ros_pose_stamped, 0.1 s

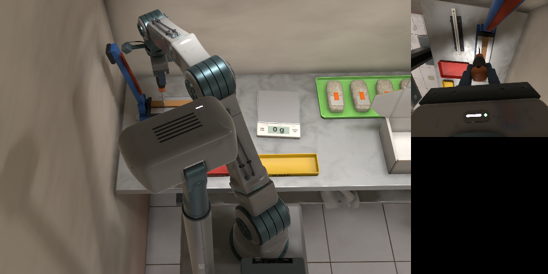R 552 283 1107, 1 0 -100, 98 20 1, 31. Base. Camera -448 110 2315, 54 2 -84, 0 -100 -3
pose: {position: {x: 0.5517, y: 0.2827, z: 1.1065}, orientation: {x: 0.634, y: 0.773, z: 0.006, w: 0.004}}
gripper: {position: 0.0309}
base: {forward: 0.0000, left: 0.0000, turn_left: 0.000}

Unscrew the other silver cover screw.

pose: {position: {x: 0.5514, y: 0.2826, z: 1.0998}, orientation: {x: 0.681, y: 0.732, z: 0.003, w: 0.004}}
gripper: {position: 0.0215}
